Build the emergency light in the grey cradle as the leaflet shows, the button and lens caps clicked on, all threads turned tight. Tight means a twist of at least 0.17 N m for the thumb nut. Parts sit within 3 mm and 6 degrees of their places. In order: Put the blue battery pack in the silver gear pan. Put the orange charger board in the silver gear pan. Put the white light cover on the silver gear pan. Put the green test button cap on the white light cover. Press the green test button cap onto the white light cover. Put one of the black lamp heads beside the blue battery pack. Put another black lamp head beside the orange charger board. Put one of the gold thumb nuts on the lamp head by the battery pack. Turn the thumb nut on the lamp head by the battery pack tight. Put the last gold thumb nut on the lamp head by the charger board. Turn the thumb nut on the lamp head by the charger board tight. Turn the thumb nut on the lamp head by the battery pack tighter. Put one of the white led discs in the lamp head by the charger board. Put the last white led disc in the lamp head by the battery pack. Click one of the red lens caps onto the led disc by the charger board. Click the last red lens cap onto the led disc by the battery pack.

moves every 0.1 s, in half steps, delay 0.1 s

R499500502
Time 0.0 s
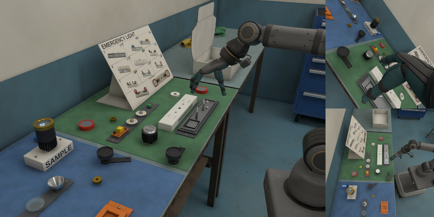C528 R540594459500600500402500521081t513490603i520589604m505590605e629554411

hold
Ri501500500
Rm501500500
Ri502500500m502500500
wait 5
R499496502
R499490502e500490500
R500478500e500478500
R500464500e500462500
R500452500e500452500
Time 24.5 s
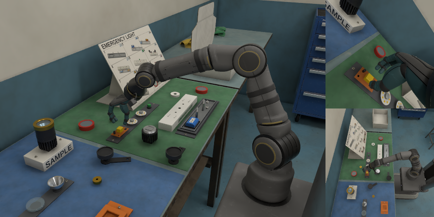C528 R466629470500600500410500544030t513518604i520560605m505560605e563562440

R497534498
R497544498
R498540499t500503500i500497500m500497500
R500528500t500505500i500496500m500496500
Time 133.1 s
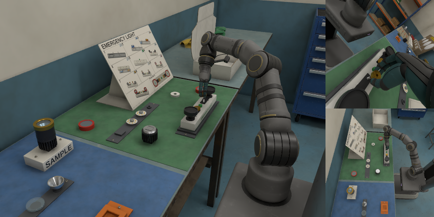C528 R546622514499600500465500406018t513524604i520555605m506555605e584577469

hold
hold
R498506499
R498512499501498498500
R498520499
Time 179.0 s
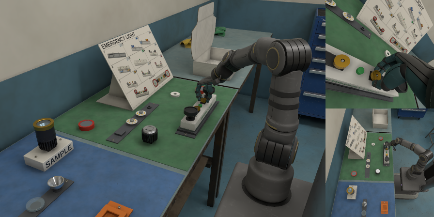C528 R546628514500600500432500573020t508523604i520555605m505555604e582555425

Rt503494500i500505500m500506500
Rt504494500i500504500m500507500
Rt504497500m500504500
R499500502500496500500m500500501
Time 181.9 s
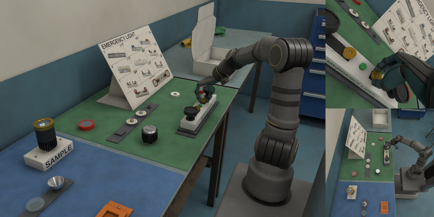C528 R546629514500600500414500551016t509524604i521552605m505553605e586555432

R500500500500528500500
R502500501500526500500t510526489
R502500501500526500500
R500500503500520500500t513526490m499487494
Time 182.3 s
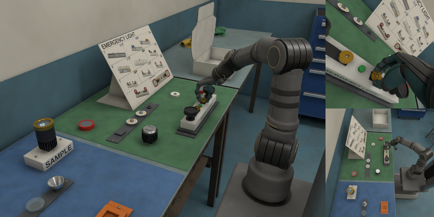C528 R546629514499600500422499563016t507524603i521551605m506554605e584555428

hold
hold
Rt514526489m498485493
hold
Rt515526489
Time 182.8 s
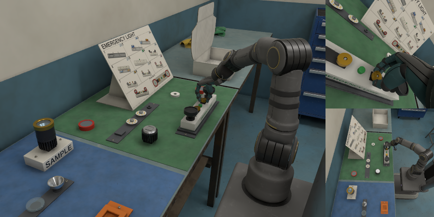C528 R546628514499600501427499568016t508524604i521551605m506555606e583555426

Rt509515496i498494498m499492497
R500498503t501502500i500499500m500499500
Rt500499500i500501500m500501500
Rt500499500i500502500m500502500
Rt500499500i500502500m500503500
Rt500498500i500502500m501503500
R500500500t502495500i499507500m500505500
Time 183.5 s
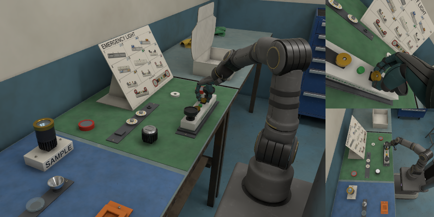C528 R546628514499600501427499568021t507522604i521554605m506557606e583555426

Rt504496500i499507499
Rt505498501i499505500m499502500
R500500500498496499500
R500500500498470499500t502500500
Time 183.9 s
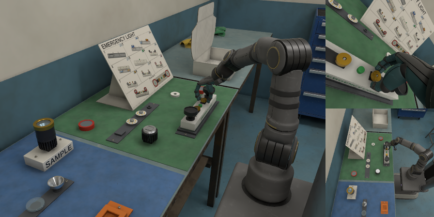C528 R546628514499600501427499568031t510518604i520560605m506561606e583555426

R500500500498438499500
R500500500500412500500t501500500
R502502501500402500500t501503500i500498500m500497499
R502502501502424501500t501508500i500492500m500494499e544520567
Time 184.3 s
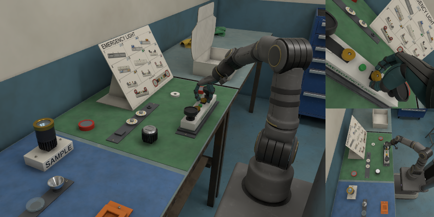C528 R546628514500600500412500548031t512518604i520561605m505561606e586556432

R500502503500454500500t500510500i500490500m500494500
Rt500504500i500495500m500495500
R499500502500494500500t500498500i499500500m500495500
Rt500509497i499494498m500496498
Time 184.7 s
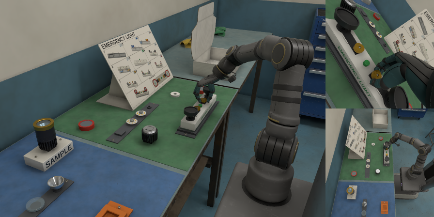C528 R546628514500600500401500517020t513523605i521555606m505556606e592558441

R500500500t501521493i498489496m500493496
Rt502523492i498488496m499492496
R500500500500502500500t501520493i498490497
R499498502500516500500i498489497
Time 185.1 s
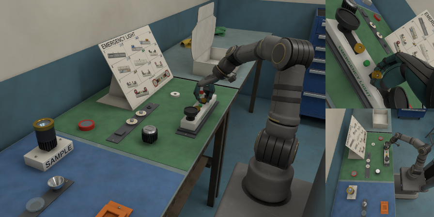C528 R546629514500600500401500516018t514524604i520554605m505555605e592558441

R499498502500532500500t501522492i498488496m500490496
R499500502500546500500t501524491i498486496m500489496
R499500502500552500500t502527489i498486495m500488495
R499500502500554500500
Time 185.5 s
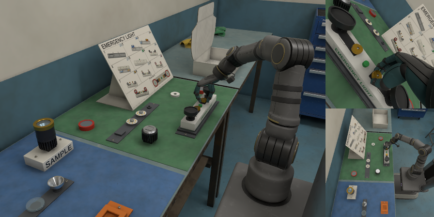C528 R546629514500600500404500528017t512524604i520553605m505555605e590557437

R499498502500554500500t504524491i497488496m500489496
R500498503500554500500t505521492i497490496m500491496
R500498503500552500500t507524491i497489496m500489496
R500500503500540500500t509527489i498487495m499488494
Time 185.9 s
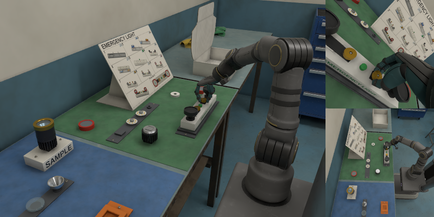C528 R546629514500600500416500555016t508525604i520552605m505555605e585555430

Rm499487494
Rt512527489i498488496
Ri497489496m499486494
hold
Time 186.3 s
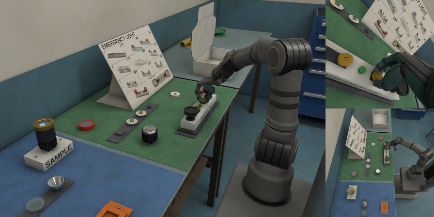C528 R546629514499600500427499568016t506525604i521550605m506556605e583555426

Rt514527489
Rt508516496i498494498m499492497
R502498504t501502500i500499500m500499500
Rt500499500i500501500m500501500
Rt500499500i500501500m500502500
R502498501t500498500i500502500m500503500
Rt500498500i500502500m500503500
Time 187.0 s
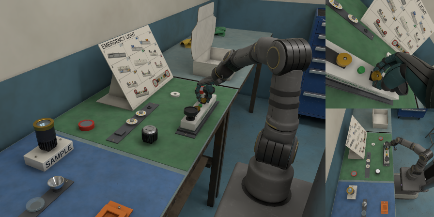C528 R546628514500600500427500568020t506523604i522553605m506557605e583555426

Rt502494500i500507500m500505500
Rt504496500i499508499m500503500
Rt505497500i498506499m500501500
R499500502500496500500t504499500i498502500
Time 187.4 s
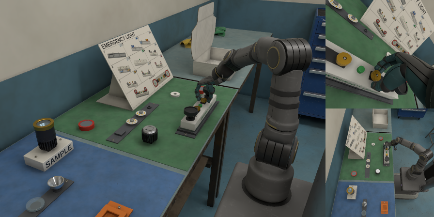C528 R546628514500600500427500569031t510518604i521561605m506561605e583555426

R499500502500472500500
R499502502500442500500t502500500
R499502502500416500500
R500502503500406500500t501502500i500498500m500498500
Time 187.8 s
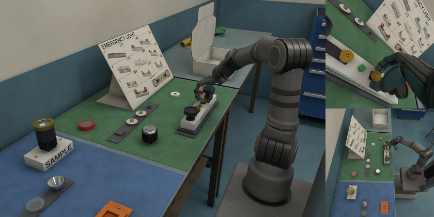C528 R546628514500600500417500555031t512518604i520561605m506561605e584555429

R500500503500428500500t500507500i500493500m500492500
R502502501500458500500m500494500
Rt501507499i500497499m500497499
Rt501515496i499494498m499494497
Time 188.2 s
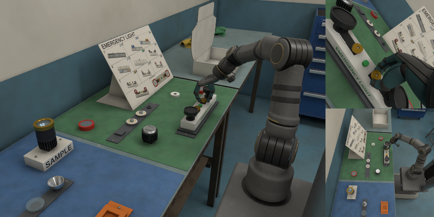C528 R546629514500600500402500521021t513522604i520556605m506556605e590557439

Rt503524491i498489496m499489495
Rt503525490i498488496
R497498500500512500500t503525490i499487496m500488495
R497498500500526500500i499486496
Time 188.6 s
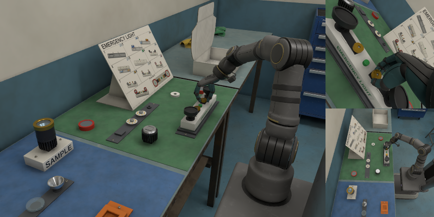C528 R547629514500600500402500520017t512525604i519555605m505554604e590558440

R497498500500540500500
R498498499500546500500
R498498499500548500500
R498500499500548500500t506519493i498491497m499492497
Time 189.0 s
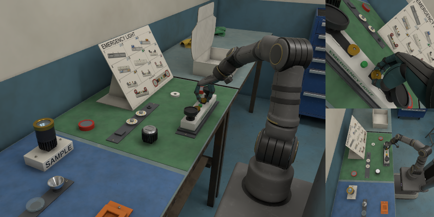C528 R547629514500600500408500539016t509525604i521554605m506554604e588556436

R497500500500548500500t508520493m499491497
R499500502500548500500t509523492i497490497m499489496
R499500502500536500500t509525489i497489496m499488494
R500500503t510526489m499487494
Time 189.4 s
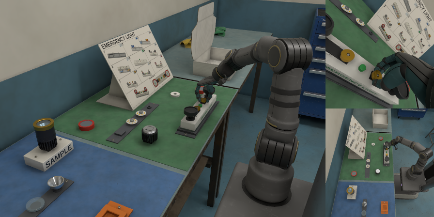C528 R546629514500600500421500561016t508525604i521553605m505555605e585555429

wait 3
R500498503t510521492i498492497m500490496
R500496503t504508498i499497499m500496499
Rt500499500i500501500m500501500
Rt500499500i500501500
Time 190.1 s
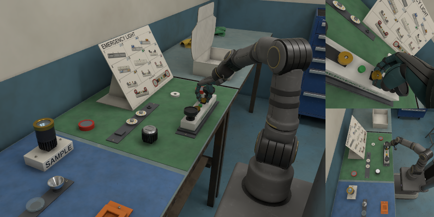C528 R546629514500600500425500566017t507524604i521553605m505555605e583555427

Rt500499500i500502500m500502500
Rt501498500i500502500m500502500
Rt501495500i500504500m500505500
Rt503495500i499505500m500503500
Rt504496500m500502500
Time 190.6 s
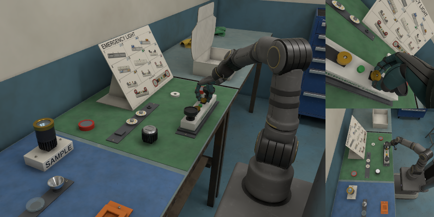C528 R546628514500600500425500566024t508521604i521557605m505558605e583555427

R499500502500484500500
R499502502500454500500m500501500
R499502502500424500500t502500501
R499502502500406500500e551520581
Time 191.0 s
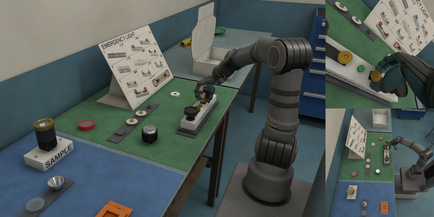C528 R546628514500600500420500560030t511518604i520561605m505560605e584555429

R500502500500416500500t501505500i500496500m500495500
R502500501500446500500t500511500i500490500m500489500
Rt500504499i500499500m500499500
Rt501512497i499496499m500496498
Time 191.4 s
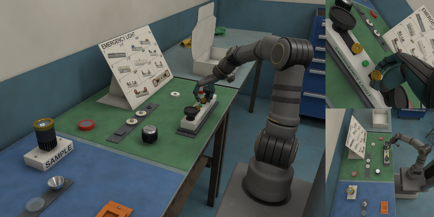C528 R546629514500600500402500520023t513521604i520557605m505556605e591558440

Rt502521492i498492497m500493495
R497500500500500500500t503525490i498488496m500489495
R497500500500508500500
R497498500500524500500t503524490i499487496m500489496
